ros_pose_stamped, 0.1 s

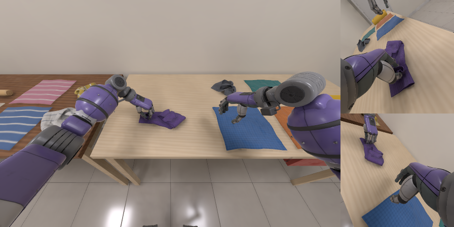R 480 -240 934, 0 1 -100, 86 50 1, 44, tips 15 17 124, 21 76 126, 4 76 126, -13 77 122. L 574 129 818, 0 0 -100, 0 100 0, 0, tips 20 -44 122, 23 -58 126, 5 -51 123, -13 -51 122. Base. Head 0 48. Camera 172 0 1290, 67 0 -74, 0 -100 0
right_pose: {position: {x: 0.4803, y: -0.2395, z: 0.9336}, orientation: {x: 0.498, y: 0.867, z: 0.004, w: 0.000}}
right_gripper: {position: 0.0441}
right_thumb: {thumb_x: 0.0148, thumb_y: 0.0172, thumb_z: 0.1241}
right_index: {index_x: 0.0215, index_y: 0.0763, index_z: 0.1255}
right_middle: {middle_x: 0.0035, middle_y: 0.0764, middle_z: 0.1256}
right_ring: {ring_x: -0.0126, ring_y: 0.0768, ring_z: 0.1220}
left_pose: {position: {x: 0.5737, y: 0.1289, z: 0.8181}, orientation: {x: -0.002, y: 1.000, z: 0.000, w: 0.000}}
left_gripper: {position: 0.0000}
left_thumb: {thumb_x: 0.0196, thumb_y: -0.0437, thumb_z: 0.1219}
left_index: {index_x: 0.0228, index_y: -0.0584, index_z: 0.1257}
left_middle: {middle_x: 0.0045, middle_y: -0.0514, middle_z: 0.1231}
left_ring: {ring_x: -0.0127, ring_y: -0.0506, ring_z: 0.1215}
base: {forward: 0.0000, left: 0.0000, turn_left: 0.000}
head: {pan: 0.002, tilt: 0.837}

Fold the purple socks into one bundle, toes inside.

right_pose: {position: {x: 0.4804, y: -0.2392, z: 0.9333}, orientation: {x: 0.498, y: 0.867, z: 0.004, w: 0.000}}
right_gripper: {position: 0.0443}
right_thumb: {thumb_x: 0.0150, thumb_y: 0.0177, thumb_z: 0.1241}
right_index: {index_x: 0.0214, index_y: 0.0756, index_z: 0.1255}
right_middle: {middle_x: 0.0036, middle_y: 0.0756, middle_z: 0.1256}
right_ring: {ring_x: -0.0125, ring_y: 0.0762, ring_z: 0.1220}
left_pose: {position: {x: 0.5727, y: 0.1280, z: 0.8231}, orientation: {x: -0.001, y: 1.000, z: 0.004, w: -0.001}}
left_thumb: {thumb_x: 0.0188, thumb_y: -0.0672, thumb_z: 0.1097}
left_index: {index_x: 0.0194, index_y: -0.0385, index_z: 0.1174}
left_middle: {middle_x: 0.0045, middle_y: -0.0473, middle_z: 0.1208}
left_ring: {ring_x: -0.0127, ring_y: -0.0510, ring_z: 0.1215}
base: {forward: 0.0001, left: 0.0000, turn_left: 0.000}
